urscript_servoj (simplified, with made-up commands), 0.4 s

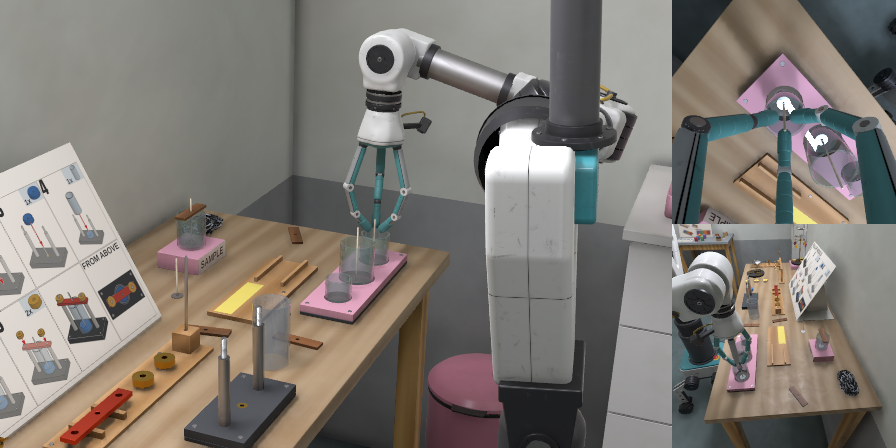R joints -45 69 64 103 -99 104 76, 320 -575 84, 2 4 -100, -14 99 3, 14, tips 0 -13 200, 12 7 200, -11 7 200. Torso joints 289. Base. Camera -4 1144 755, 21 -91 -36, -97 -23 3
servoj([-0.7854, 1.1958, 1.1207, 1.7917, -1.7314, 1.8123, 1.3187])
rq_move(235)
set_thumb([0.000, -0.013, 0.200])
set_index([0.012, 0.007, 0.200])
set_middle([-0.011, 0.007, 0.200])
set_torso([0.289])
set_base([0.000, 0.000, 0.0000])

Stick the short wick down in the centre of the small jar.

servoj([-0.7612, 1.2363, 1.1616, 1.7878, -1.7012, 1.8770, 1.3467])
rq_move(234)
set_thumb([0.000, -0.014, 0.200])
set_middle([-0.012, 0.007, 0.200])
set_base([0.000, 0.000, 0.0001])
